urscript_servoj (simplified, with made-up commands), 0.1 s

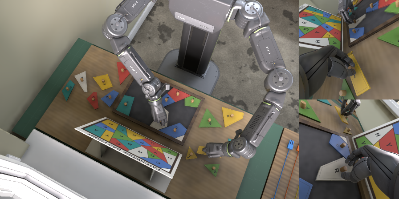R joints 92 15 -121 87 60 -27 46, 552 45 50, 5 0 -100, 65 76 3, 25, tips 13 21 105, 20 57 105, 6 58 106, -8 32 53, -18 33 47. L joints 80 49 -100 57 132 -60 -80, 591 315 63, 0 0 -100, -31 95 0, 6, tips 12 -30 105, 20 -47 106, 5 -50 106, -8 -31 52, -18 -33 46. Torso joints 674. Base. Camera 932 196 1280, -33 -19 -92, -45 89 -1
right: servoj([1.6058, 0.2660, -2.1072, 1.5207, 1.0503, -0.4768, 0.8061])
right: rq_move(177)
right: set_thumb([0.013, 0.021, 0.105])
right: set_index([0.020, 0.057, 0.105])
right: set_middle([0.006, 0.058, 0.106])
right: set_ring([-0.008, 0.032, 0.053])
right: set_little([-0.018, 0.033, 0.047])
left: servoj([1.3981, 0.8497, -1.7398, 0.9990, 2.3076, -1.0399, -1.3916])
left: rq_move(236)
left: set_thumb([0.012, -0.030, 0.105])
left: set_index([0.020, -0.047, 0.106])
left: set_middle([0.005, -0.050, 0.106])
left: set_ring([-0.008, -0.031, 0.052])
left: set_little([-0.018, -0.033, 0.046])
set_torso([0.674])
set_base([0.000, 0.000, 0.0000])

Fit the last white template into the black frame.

right: servoj([1.6928, 0.3253, -2.1376, 1.5810, 1.2021, -0.4612, 0.7053])
right: rq_move(171)
right: set_thumb([0.013, 0.020, 0.105])
right: set_index([0.020, 0.058, 0.105])
right: set_middle([0.006, 0.059, 0.106])
right: set_ring([-0.008, 0.032, 0.054])
right: set_little([-0.018, 0.033, 0.049])
left: servoj([1.5436, 0.9000, -1.8942, 1.3601, 2.1326, -0.7310, -0.8649])
left: rq_move(255)
left: set_thumb([0.013, -0.038, 0.102])
left: set_index([0.019, -0.044, 0.105])
left: set_middle([0.005, -0.046, 0.104])
left: set_little([-0.018, -0.033, 0.045])
set_base([0.000, 0.000, 0.0001])
